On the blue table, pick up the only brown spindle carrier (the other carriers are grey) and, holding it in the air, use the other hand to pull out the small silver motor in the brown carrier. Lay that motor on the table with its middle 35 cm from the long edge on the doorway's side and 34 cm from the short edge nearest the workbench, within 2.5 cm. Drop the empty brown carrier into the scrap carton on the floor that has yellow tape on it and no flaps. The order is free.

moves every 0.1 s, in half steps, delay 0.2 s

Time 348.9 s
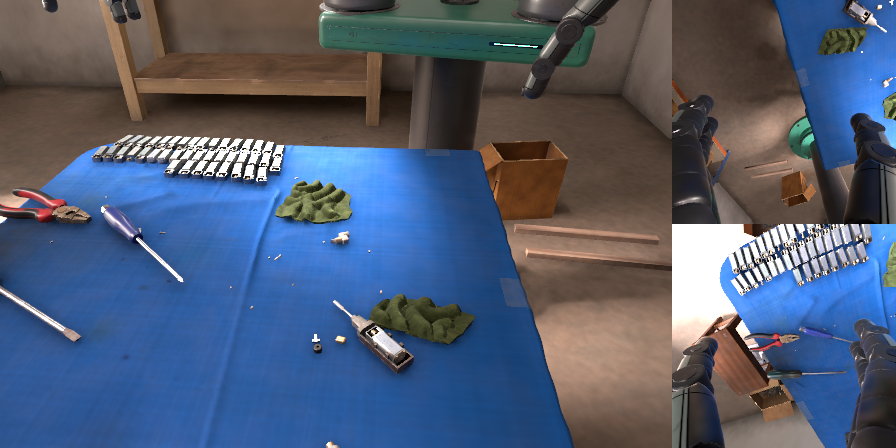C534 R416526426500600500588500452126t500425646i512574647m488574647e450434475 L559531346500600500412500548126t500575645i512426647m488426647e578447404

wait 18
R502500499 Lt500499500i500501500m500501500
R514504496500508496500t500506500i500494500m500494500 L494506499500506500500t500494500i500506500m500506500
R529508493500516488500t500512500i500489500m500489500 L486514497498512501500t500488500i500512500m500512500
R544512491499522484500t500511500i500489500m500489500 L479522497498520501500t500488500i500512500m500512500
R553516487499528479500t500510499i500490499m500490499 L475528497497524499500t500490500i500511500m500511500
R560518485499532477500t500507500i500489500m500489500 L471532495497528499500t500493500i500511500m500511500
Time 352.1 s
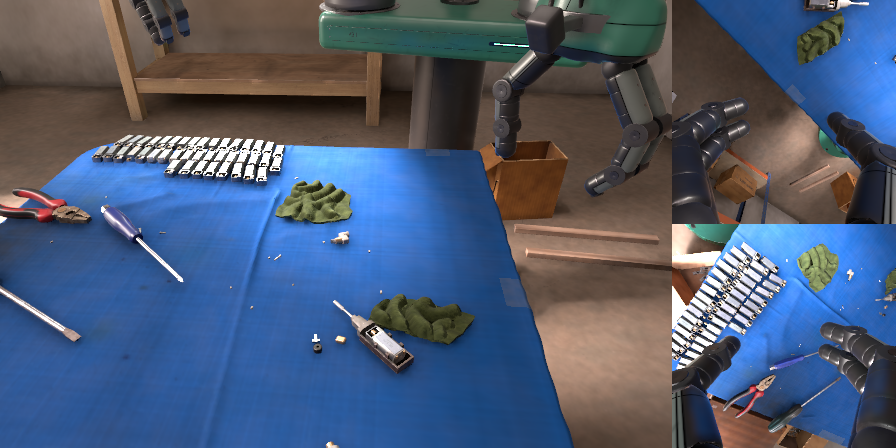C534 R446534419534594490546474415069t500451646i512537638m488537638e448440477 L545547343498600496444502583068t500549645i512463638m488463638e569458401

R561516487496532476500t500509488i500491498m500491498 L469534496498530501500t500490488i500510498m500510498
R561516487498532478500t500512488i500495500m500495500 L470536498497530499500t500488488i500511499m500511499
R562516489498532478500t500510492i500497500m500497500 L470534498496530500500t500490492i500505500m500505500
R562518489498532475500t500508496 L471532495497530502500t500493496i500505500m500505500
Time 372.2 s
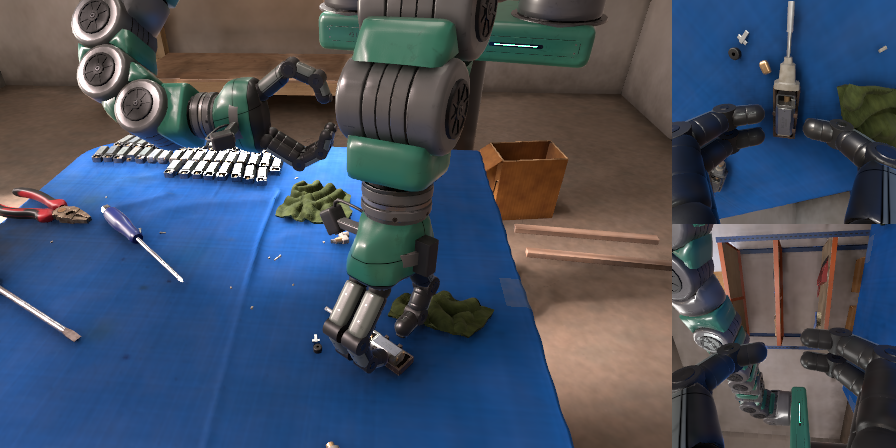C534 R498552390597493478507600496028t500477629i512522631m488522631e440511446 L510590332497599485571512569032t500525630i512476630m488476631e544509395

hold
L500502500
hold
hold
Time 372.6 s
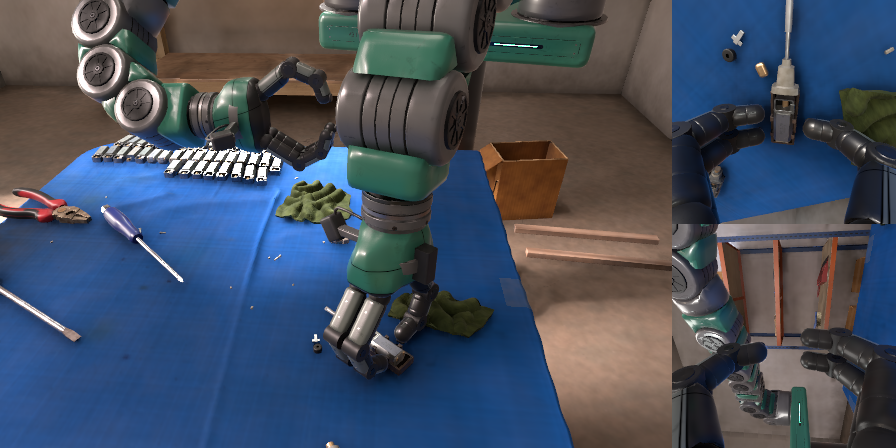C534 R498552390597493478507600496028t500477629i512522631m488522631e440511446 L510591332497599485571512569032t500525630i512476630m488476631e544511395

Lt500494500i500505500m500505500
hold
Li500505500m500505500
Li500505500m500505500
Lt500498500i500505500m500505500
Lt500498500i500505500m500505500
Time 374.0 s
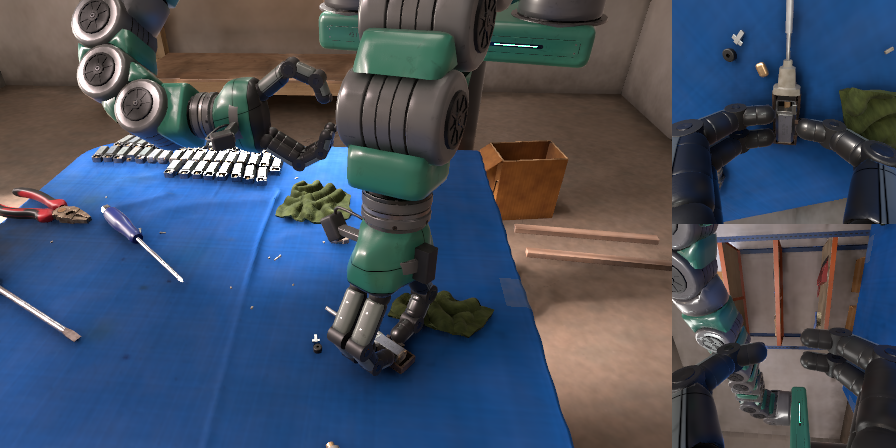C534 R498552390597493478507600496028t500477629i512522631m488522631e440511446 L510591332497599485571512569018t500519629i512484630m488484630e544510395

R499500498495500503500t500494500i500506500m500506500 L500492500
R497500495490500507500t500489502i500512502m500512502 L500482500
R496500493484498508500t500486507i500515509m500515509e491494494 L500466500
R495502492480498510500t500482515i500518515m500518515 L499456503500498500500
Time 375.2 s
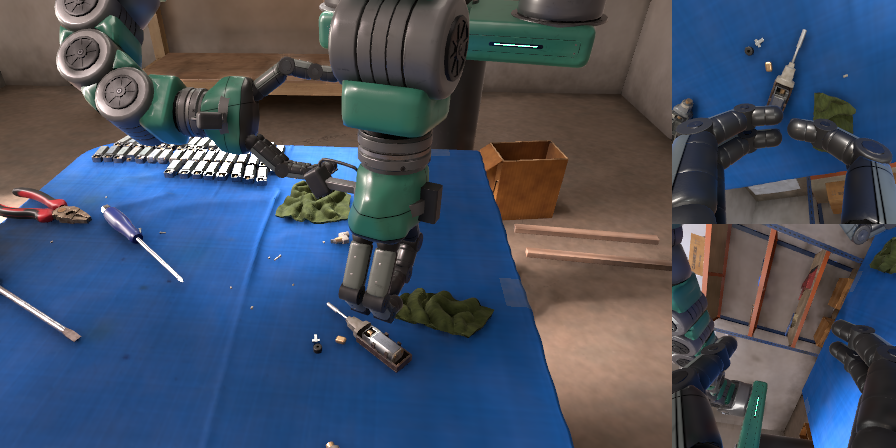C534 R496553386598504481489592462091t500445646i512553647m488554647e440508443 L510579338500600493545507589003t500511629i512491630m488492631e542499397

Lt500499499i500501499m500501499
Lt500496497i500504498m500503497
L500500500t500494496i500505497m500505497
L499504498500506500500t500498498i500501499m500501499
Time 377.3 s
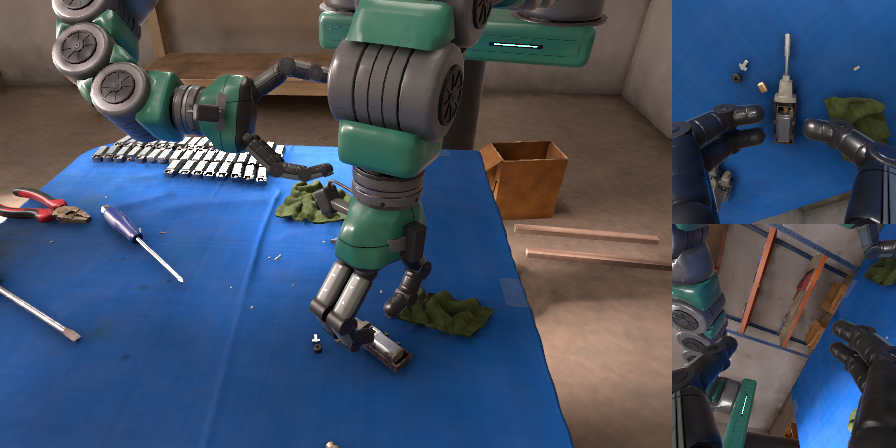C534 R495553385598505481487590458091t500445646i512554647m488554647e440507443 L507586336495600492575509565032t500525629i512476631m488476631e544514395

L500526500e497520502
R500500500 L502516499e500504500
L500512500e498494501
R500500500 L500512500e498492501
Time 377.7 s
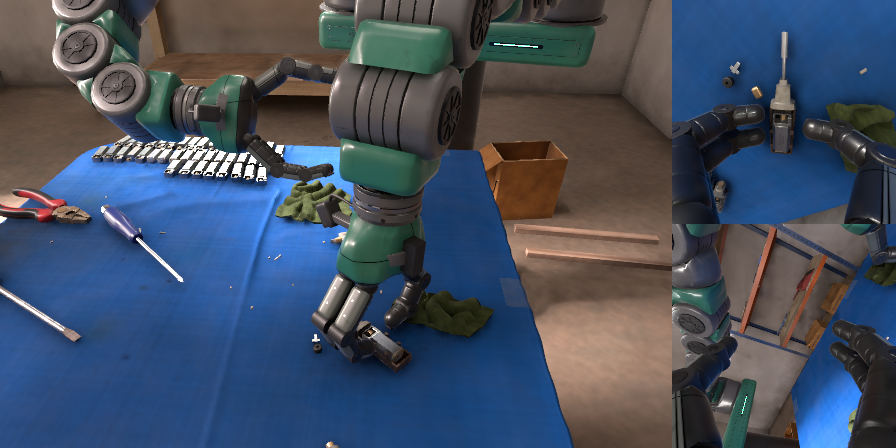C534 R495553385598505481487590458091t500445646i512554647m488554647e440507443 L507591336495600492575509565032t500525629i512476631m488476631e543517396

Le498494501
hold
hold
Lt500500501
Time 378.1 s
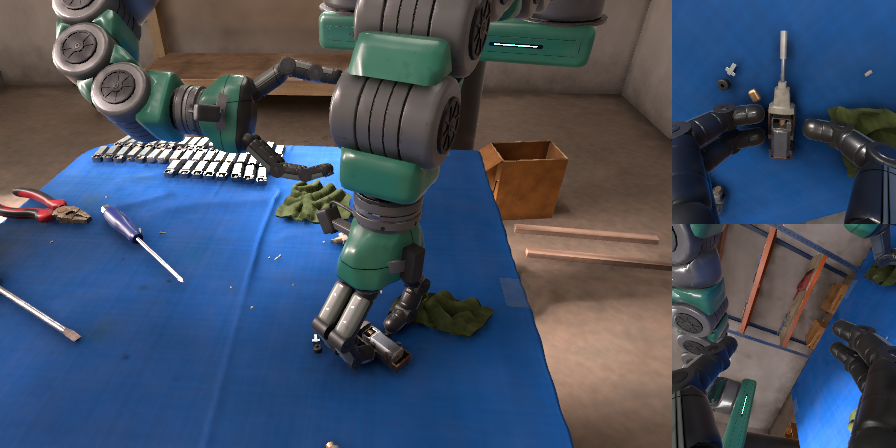C534 R495553385598505481487590458091t500445646i512554647m488554647e440507443 L508592336495600492575509565032t500525629i512476631m488476631e542516396

Lt500498501i500503500m500503500
Lt500495501i500505500m500505500
hold
Li500505500m500505500
Lt500498500i500505500m500505500
Lt500498500i500505500m500505500
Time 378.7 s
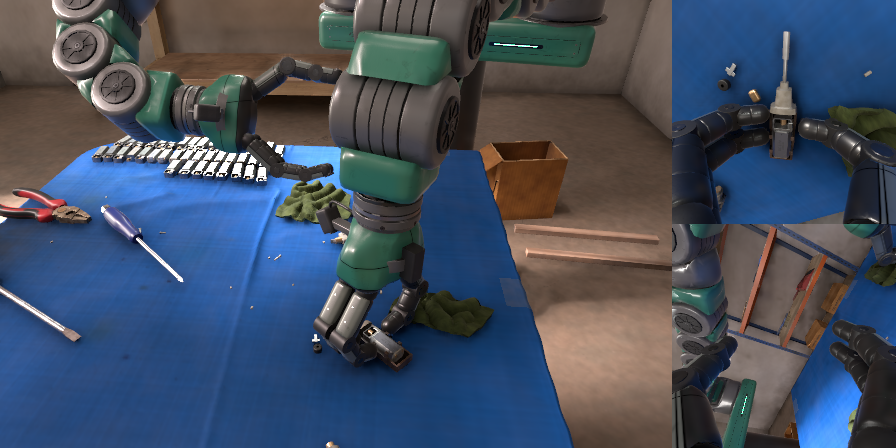C534 R495553385598505481487590458091t500445646i512554647m488554647e440507443 L508592336495600492575509565022t500520630i512481630m488481631e542516396

Lt500502500i500501500m500501500
Lt500498499i500502499m500502499
Lt500495498i500505498m500505498
Lt500493497i500506497m500506497
hold
Lt500494497i500506498m500506498
Lm500506498
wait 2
L500496500
L498492501
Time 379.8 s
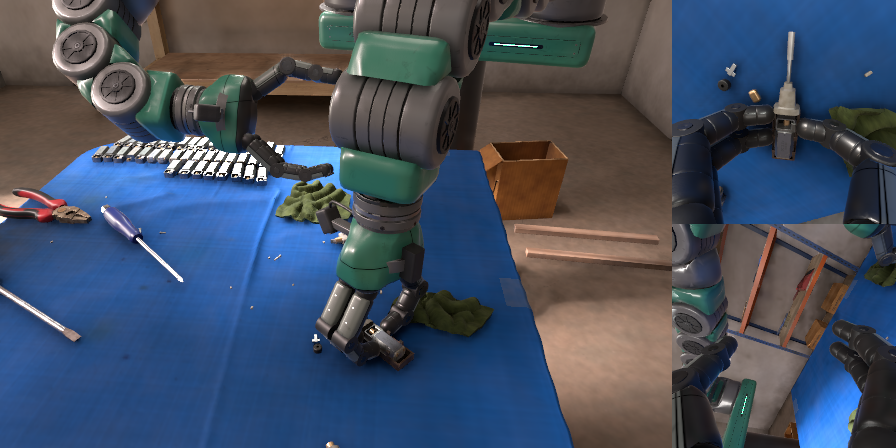C534 R495553385598505481487590458091t500445646i512554647m488554647e440507443 L507592336495600492575509565018t500519629i512484630m488484631e542516396

L498488501
L499486503
L501490502
L501494502
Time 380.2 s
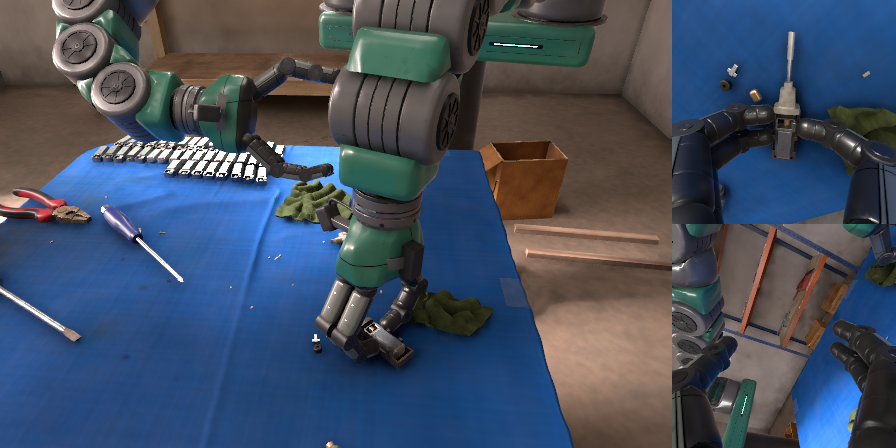C534 R495553385598505481487590458091t500445646i512554647m488554647e440507443 L507591336495600492575509565018t500520629i512484631m488484631e542512396

hold
L500500500
L500496500
R499500498497500502500 L500474500
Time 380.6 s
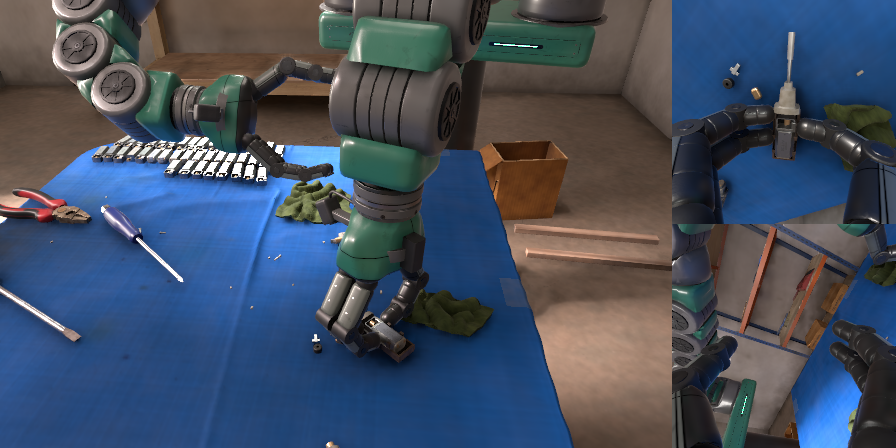C534 R495553385598505481487590458091t500445646i512554647m488554647e440507443 L507590337495600492575509565018t500520629i512484631m488484631e542510396

R498500497493500504500 L499452503502496499500
R497500495487498506500 L500454507504482500500
R497502495485498507500 L503472515507468500500
R496502493484500508500 L503486519508462502500
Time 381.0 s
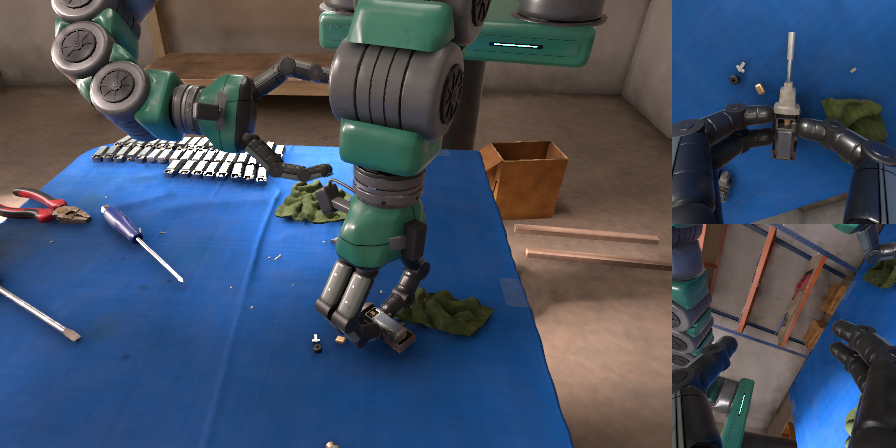C534 R495553385598507481485588455091t500445646i512554647m488554647e440507443 L507583337495600492574509567018t500520629i512484631m488484631e542506397

R497502492482500509500 L501488521508462502500
R497502492482498512500 L504486517507460500500
R497502492482498512500 L499486517507460500500
R495500492480500510500 L503488515508460502500
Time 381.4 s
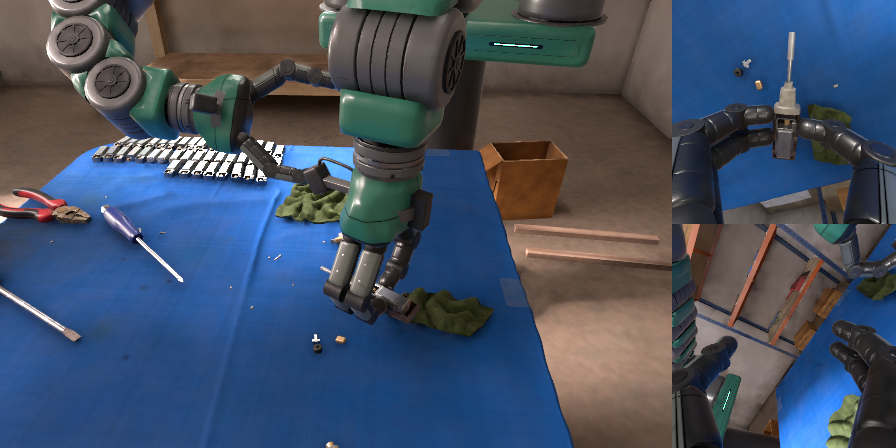C534 R494554384598510481481581445091t500445646i512554647m488554647e440506443 L508580341496600496553505584018t500520629i512484631m488484631e541501398

R495500492480500510500 L502490518508462502500
R497500492480498510500 L503490519508462502500
R497500492479498511500 L501490521510462501500
R497502492479498511500 L503490519510460501500
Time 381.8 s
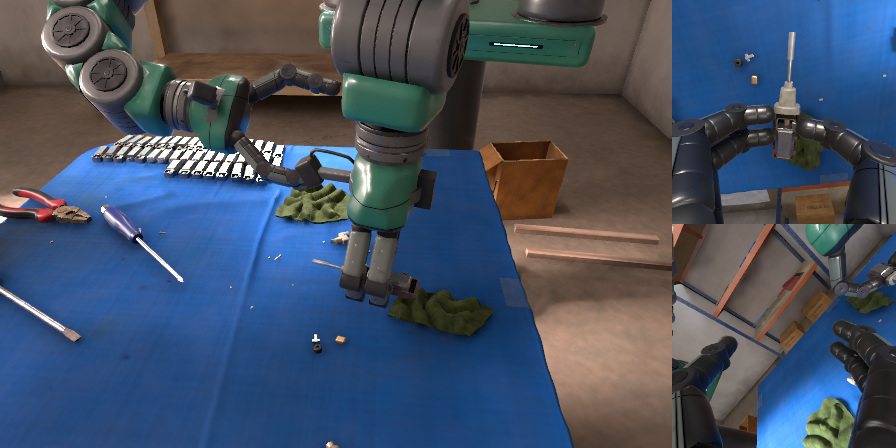C534 R493554382597515480475571434091t500445646i512554647m488554647e441504442 L508578344495600500528501596018t500520629i512484631m488484631e541498399

R495502492480500510500 L501490521508460502500
R496502493482500512500 L503488519508460502500
R496502493482498512500 L503486515507462500500
R496502491482498512500 L502488518507462500500
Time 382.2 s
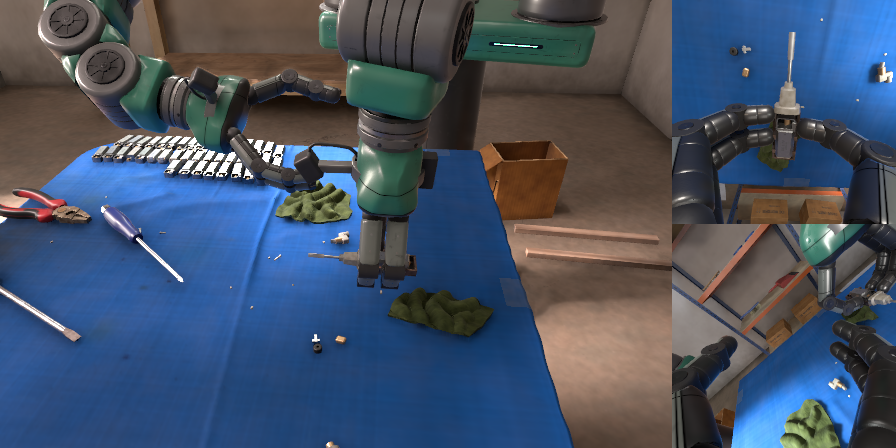C534 R492554380596519479471558424091t500445646i512554647m488554647e441502442 L509576349493600505499495600018t500520629i512484631m488484631e542494401

R495504492480500510500 L503490519508462502500
R495502492480500510500 L503490519508462502500
R496502493480498510500 L501488516508460502500
R497502492480498510500 L501486516508460502500
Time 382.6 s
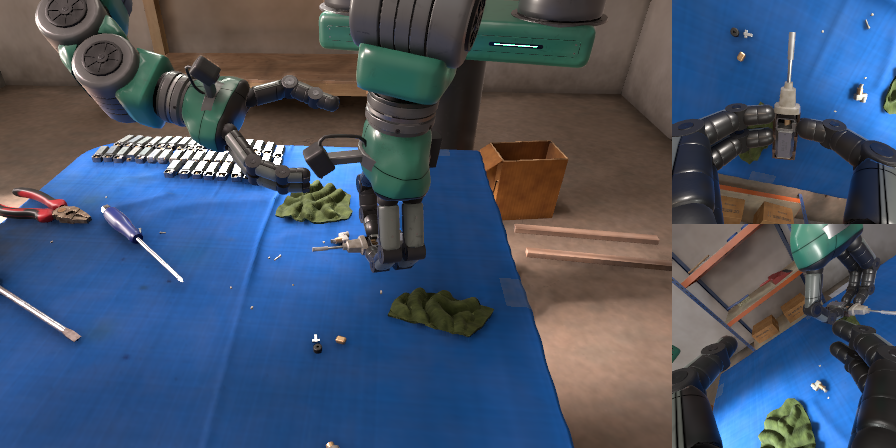C534 R491555378594524476468544416091t500445646i512554647m488554647e442500442 L509574353490599508472489595018t500520629i512484631m488484631e543489403

R496502493480500510500 L502488518510462501500
R496502493482500512500 L504490521510462501500
R497502492482498512500 L504490521508462502500
R497502492480498510500 L503488519508460502500
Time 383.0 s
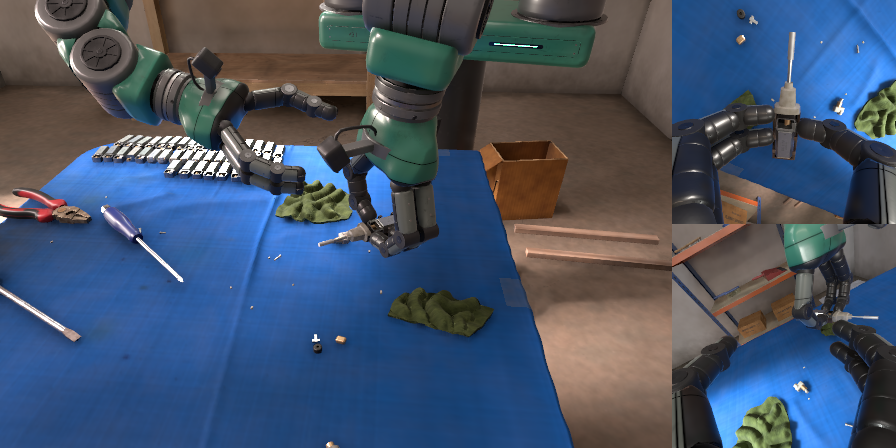C534 R490555377593527474466530411091t500445646i512554647m488554647e443498443 L509571356486598511446484583018t500520629i512484631m488484631e545485404

R496502493480500510500 L501486516507460500500
R496502493482500509500 L504490517507462500500
R498500494483498511500 L500490519508462502500
R498500494485498510500 L504490517508462502500
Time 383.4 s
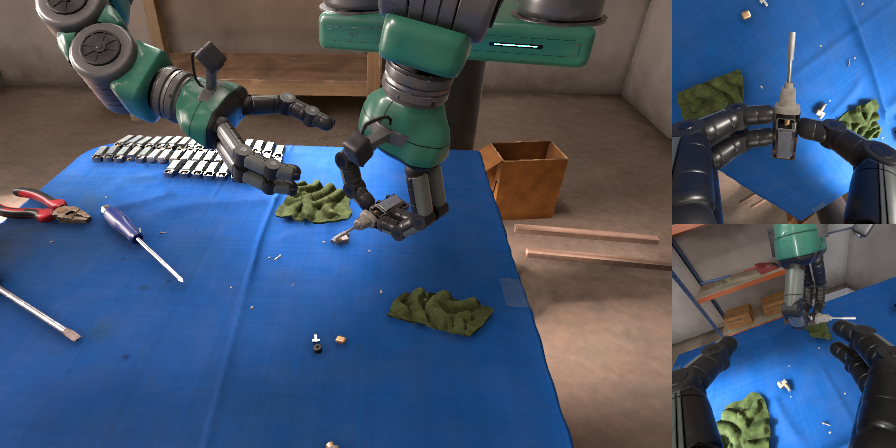C534 R490556375590530470465514408091t500445646i512554647m488554647e443496443 L510569360482598511425479563018t500520629i512484631m488484631e547479407

R500500496488500508500 L502490518508466502500
R498502497490500507500 L500490514506474501500
R498500497492500505500 L503494508504480500500
R498500497
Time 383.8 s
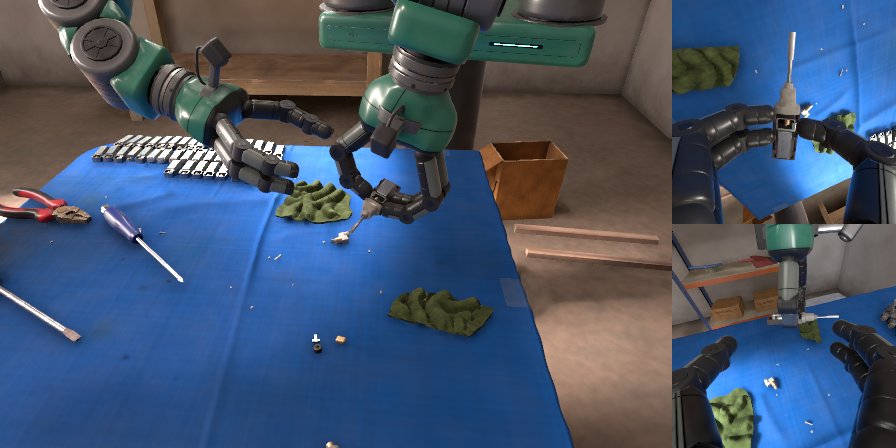C534 R489556374589532468465503406091t500445646i512554647m488554647e444494443 L510567364478597512412475541018t500520629i512484631m488484631e551475409

L499500503502496499500
hold
hold
R517506494
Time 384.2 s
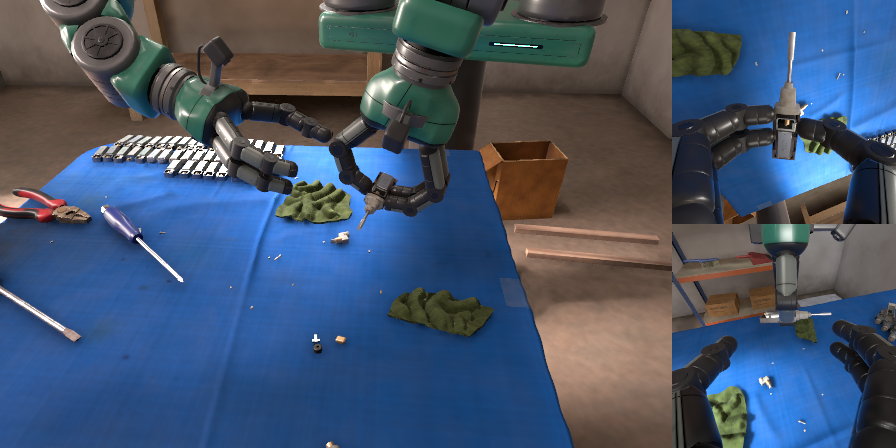C534 R489556374588533467465500406091t500445646i512554647m488554647e444494443 L510566365477597511409475534018t500520629i512484631m488484631e551474410

R535514487
R550520482
R554522480
R552518481
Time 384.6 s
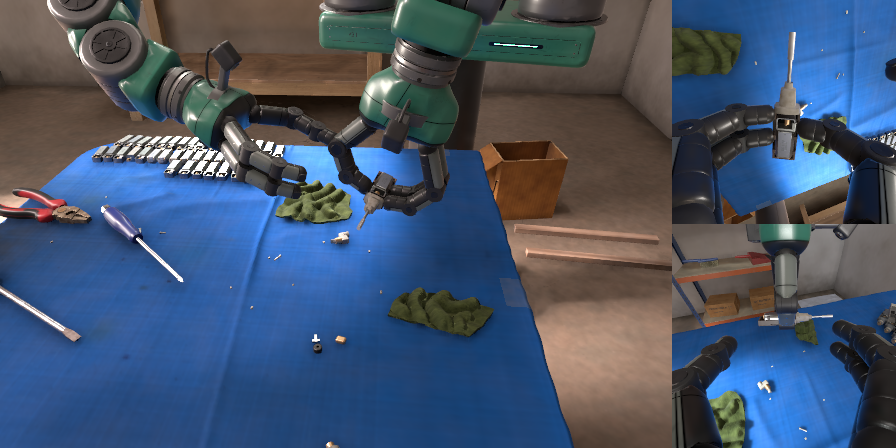C534 R493558372588533467465500406091t500445646i512554647m488554647e448495441 L510566365478597512409475534018t500520629i512484631m488484631e551474410

R538514485
R521508491
hold
hold
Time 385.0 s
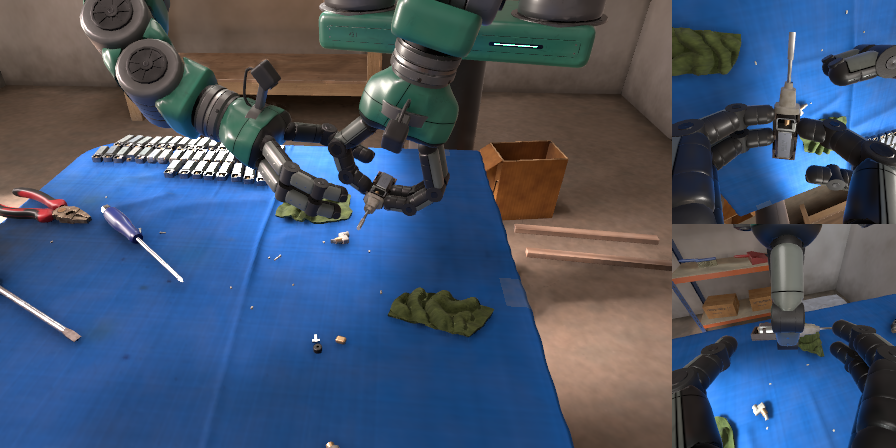C534 R503562368589533467465500406091t500445646i512554647m488554647e453497437 L510566365478597512409475534018t500520629i512484631m488484631e551474410

hold
R511506498
R520510494
R522510493
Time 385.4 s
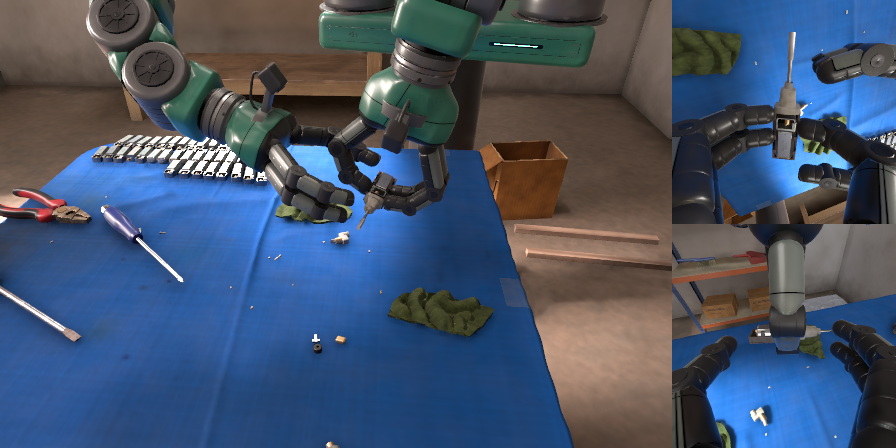C534 R503562368588533467465500406091t500445646i512554647m488554647e453497437 L510566365478597512410475534018t500520629i512484631m488484631e551474410

R517508494
R516506495
R516506495
R511504498
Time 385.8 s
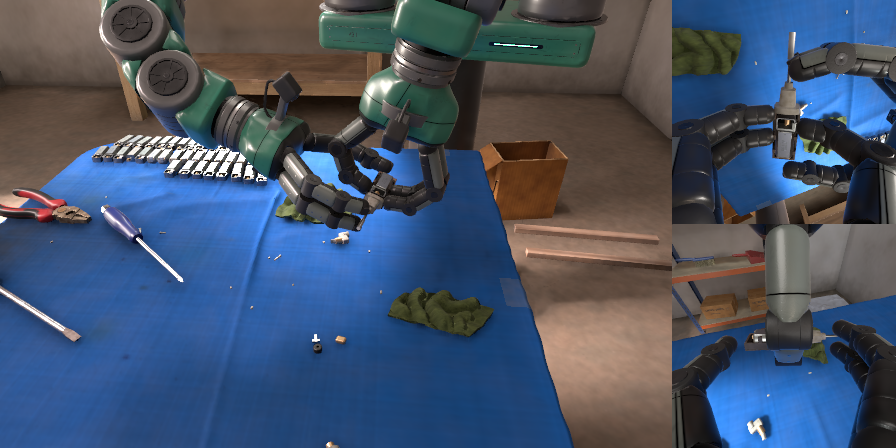C534 R508564367588533467465500406091t500445646i512554647m488554647e457499436 L510566365478597512410475534018t500520629i512484631m488484631e551474410

hold
R500500500
hold
Rt500505500i500497500m500497500
Rt500507500i500495500m500495500
Rt500506500
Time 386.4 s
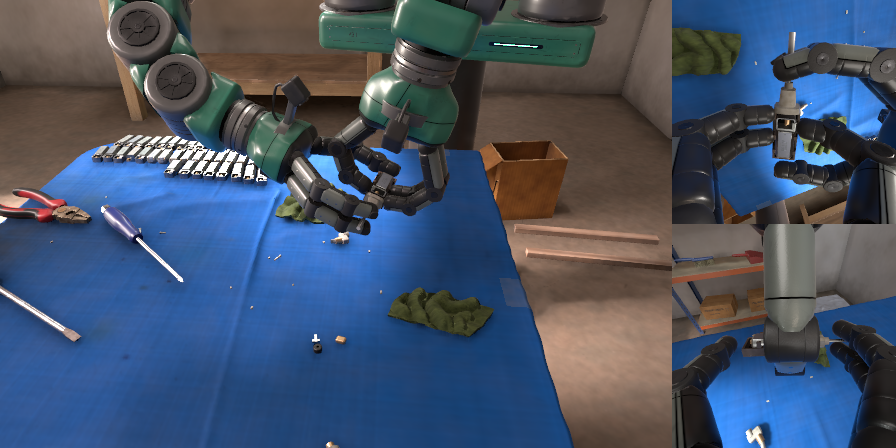C534 R509565366588533467465500406091t500445646i512554647m488554647e458499435 L510566365478597512410475534018t500520629i512484631m488484631e551474410

Rt500502500i500495500m500495500
Ri500495500m500495500
Rt500501500i500495500m500495500
Rt500502500i500495498m500495498
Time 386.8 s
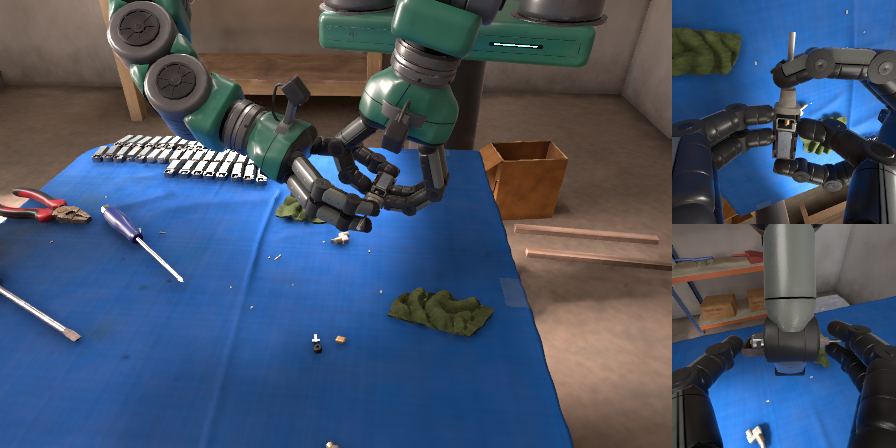C534 R509565366588533467465500406079t500451646i512547647m488547647e458499435 L510566365477597512410475534018t500520629i512484631m488484631e551474410

Rt500503500i500495496m500495496
Rt500503499i500495493m500494493
Rt500503498i500495493m500495493
Rt500504497i500496493m500496493
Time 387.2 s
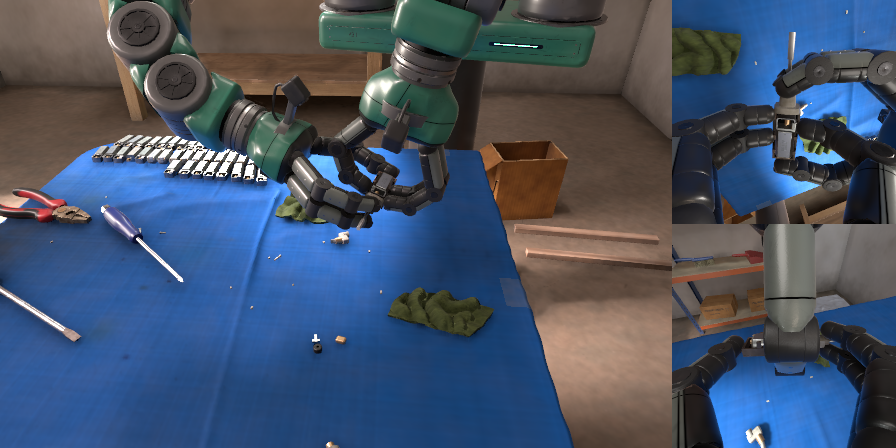C534 R509565366588533467465500406070t500453646i512540643m488540643e458499435 L510566365478597512410475534018t500520629i512485631m488484631e551474410

Rt500500501i500495493m500496493
Ri500495493m500496493
Ri500495495m500496495
Rt500498501i500496497m500495497
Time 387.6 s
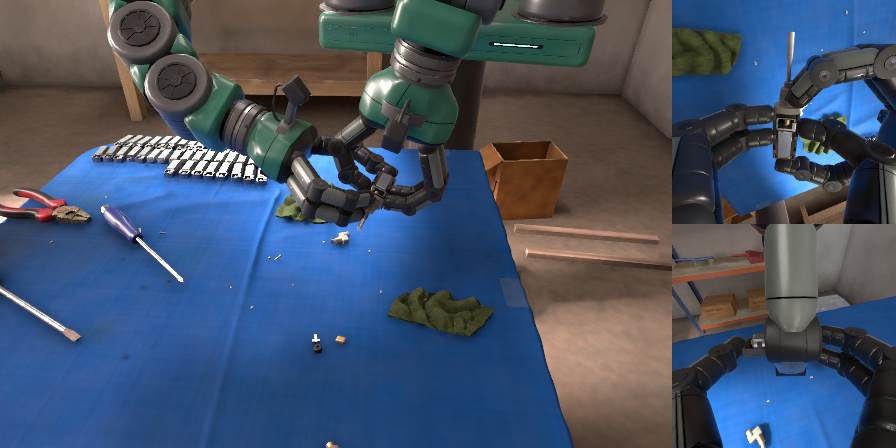C534 R509565366588533467465500406063t500454645i512534634m488534634e458499435 L510566365478597512409475534018t500520630i512485631m488485631e551474410

Rt500495500i500496499m500495499
Rt500492499i500496499m500496499
Rt500491500i500494500m500494500
Rt500491500i500495500m500495500
